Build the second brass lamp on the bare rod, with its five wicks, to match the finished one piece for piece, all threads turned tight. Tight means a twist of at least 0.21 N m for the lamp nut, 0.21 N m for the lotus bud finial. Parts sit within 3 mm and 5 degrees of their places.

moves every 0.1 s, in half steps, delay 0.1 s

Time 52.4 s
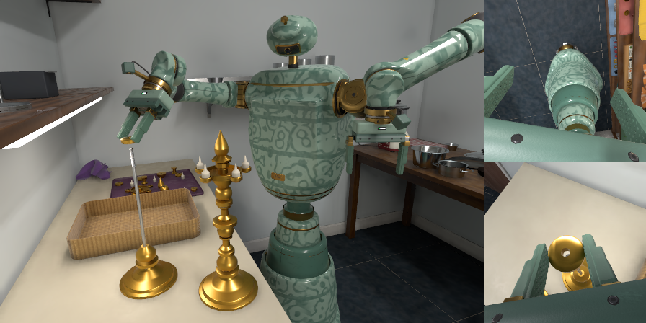C517 R433537416463571440415500552038e437513518 L582562426500600501401500511110e646481446

R500514500
R500510500
R501508502
R501506502
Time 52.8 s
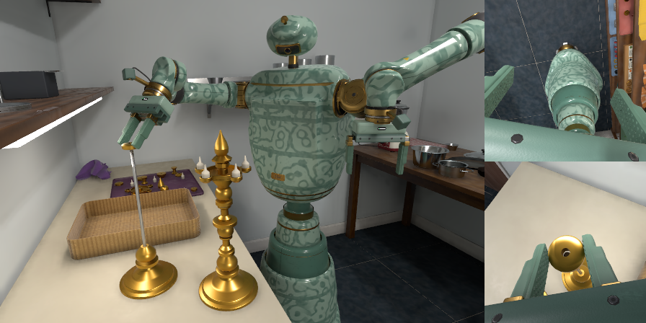C517 R433539416463571440415500552038e437514518 L582562426500600501401500511110e646481446

hold
hold
R501498502
hold
hold
R501496502
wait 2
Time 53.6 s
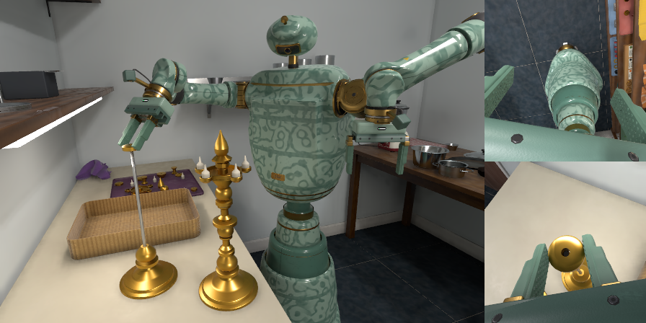C517 R433539416463571440415500552038e437514518 L582562426500600501401500511110e646481446

hold
R501524502
R501554502
R500578500e494536507
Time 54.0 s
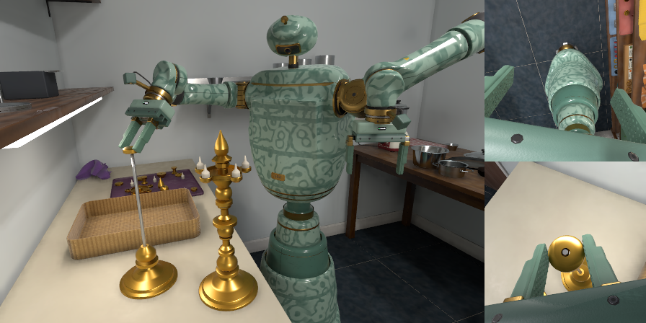C517 R433545416463571440415500552038e436517519 L582562426500600501401500511110e646481446

R500588500e496540506
R501594502
R501596504
R501596502
